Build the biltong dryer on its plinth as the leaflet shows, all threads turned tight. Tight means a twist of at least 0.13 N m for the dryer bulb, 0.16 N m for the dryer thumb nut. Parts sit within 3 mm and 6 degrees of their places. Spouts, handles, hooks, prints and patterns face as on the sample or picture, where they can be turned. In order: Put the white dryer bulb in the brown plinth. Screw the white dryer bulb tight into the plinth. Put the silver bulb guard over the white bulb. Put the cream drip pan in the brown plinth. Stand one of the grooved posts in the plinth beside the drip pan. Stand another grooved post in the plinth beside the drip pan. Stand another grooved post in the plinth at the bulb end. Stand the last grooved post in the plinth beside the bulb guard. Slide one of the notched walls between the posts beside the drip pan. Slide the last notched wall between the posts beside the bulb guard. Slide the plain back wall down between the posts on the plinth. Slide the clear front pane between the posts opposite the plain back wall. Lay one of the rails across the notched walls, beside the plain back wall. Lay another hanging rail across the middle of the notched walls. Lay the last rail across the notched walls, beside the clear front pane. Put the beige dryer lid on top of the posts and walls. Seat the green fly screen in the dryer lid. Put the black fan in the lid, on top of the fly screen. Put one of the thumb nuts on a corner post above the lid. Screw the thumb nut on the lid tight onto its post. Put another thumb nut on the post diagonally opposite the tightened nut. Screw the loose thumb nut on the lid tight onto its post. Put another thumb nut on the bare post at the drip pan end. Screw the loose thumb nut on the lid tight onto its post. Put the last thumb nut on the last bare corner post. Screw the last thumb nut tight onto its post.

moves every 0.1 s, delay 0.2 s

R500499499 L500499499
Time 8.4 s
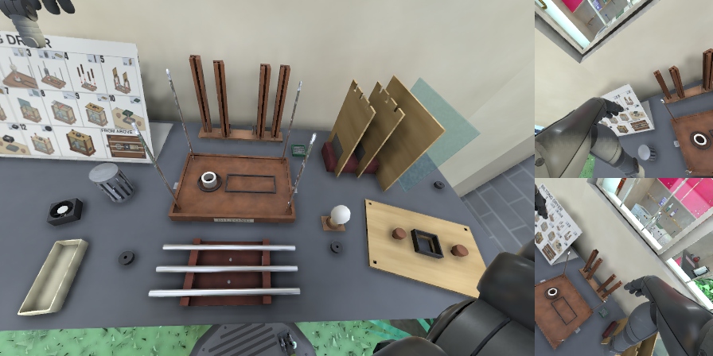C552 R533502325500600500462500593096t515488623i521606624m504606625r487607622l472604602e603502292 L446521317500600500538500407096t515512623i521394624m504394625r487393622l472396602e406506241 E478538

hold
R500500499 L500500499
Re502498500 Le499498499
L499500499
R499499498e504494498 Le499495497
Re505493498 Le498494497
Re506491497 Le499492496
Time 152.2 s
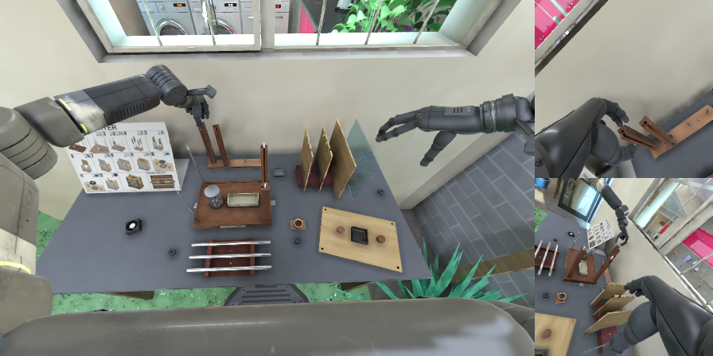C554 R588586334482598511417479551096t515488623i521606624m504606625r487607622l472604602e645552246 L444612392500600504503504400040t514480625i523426625m506426625r490460566l478461560e404554299 E498554

L492500506501495500500e504501502
hold
L499499499
hold
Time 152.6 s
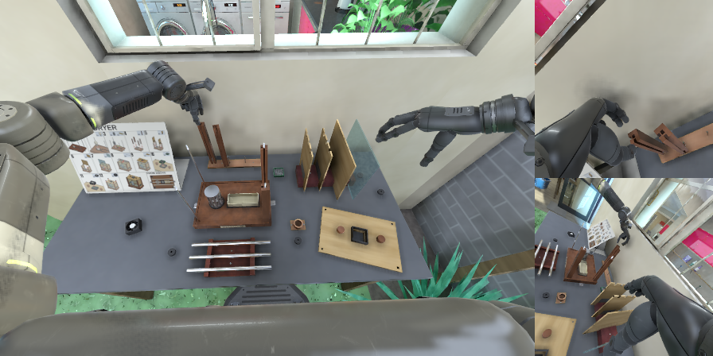C554 R588586334482598511417479551096t515488623i521606624m504606625r487607622l472604602e645552246 L440612398499600504515504401040t514480625i523426625m506426625r490460566l478461560e408553301 E498554

hold
L500506499
L500514499
L499521499
L498523499
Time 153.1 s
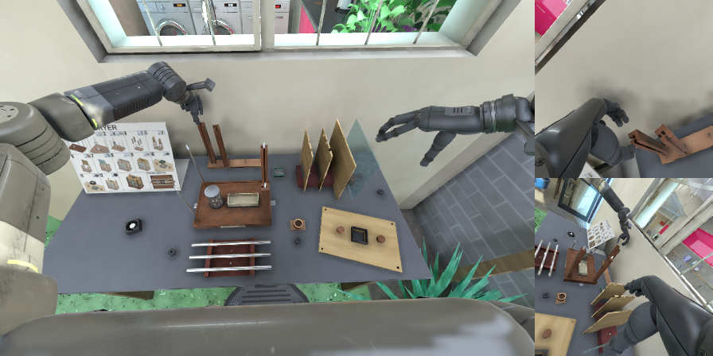C554 R588586334482598511417479551096t515488623i521606624m504606625r487607622l472604602e645552246 L440613398499600505515505401040t514480625i523426625m506426625r490460566l478461560e408554301 E498554

L499520499
L499514498
L499507498
hold
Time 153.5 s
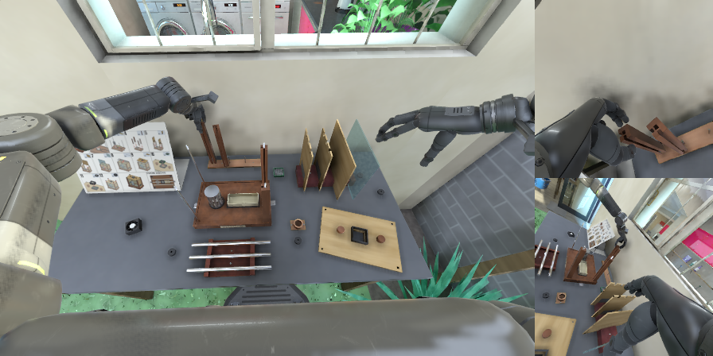C554 R588586334482598511417479551096t515488623i521606624m504606625r487607622l472604602e645552246 L440623398499600504515504401040t514480625i523426625m506426625r490460566l478461560e409559302 E498554

hold
Lt501496499i500503500m500503500
Lt501494499i500505500m500505500
Li500505500
Lt500496500i500505500m500505500
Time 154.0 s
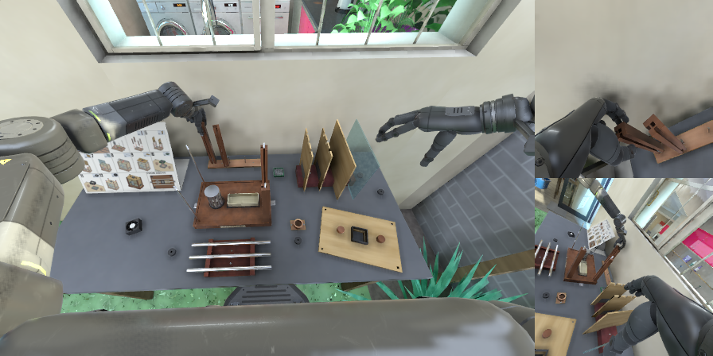C554 R588586334482598511417479551096t515488623i521606624m504606625r487607622l472604602e645552246 L440625398499600504515505401039t515480625i523426625m506426625r490460566l478461560e409560302 E498554

Li500505500m500505500
Lt500497500i500505500m500505500
Lt500497500i500505500m500505500
Lt500496500i500505500m500505500
